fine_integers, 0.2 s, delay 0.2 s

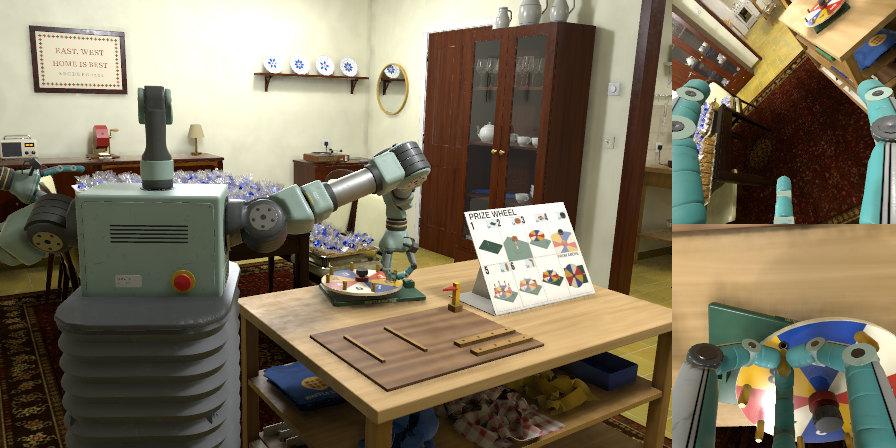R 396 -585 69, 0 0 -100, 11 99 0, 6, tips 0 -12 131, 10 5 132, -9 6 132. L 437 310 297, 39 -85 -35, -92 -33 -21, 142, tips 0 82 147, 71 -41 147, -71 -41 147. Base. Camera -1226 -270 572, 97 -9 -20, -8 -100 2
39562,-58532,6851,1652,31334,-12,636,0,-1168,13131,1032,503,13171,-876,556,13158,43661,30983,29706,17314,-14153,13893,14210,0,8198,14658,7109,-4104,14653,-7108,-4102,14654,0,0,0

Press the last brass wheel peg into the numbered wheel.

39577,-58570,6515,1649,31334,-15,591,0,500,11826,-1445,-408,10966,1048,-1029,11052,43666,30986,29712,17317,-14151,13884,14210,0,8202,14656,7111,-4105,14652,-7111,-4104,14652,-7,3,0
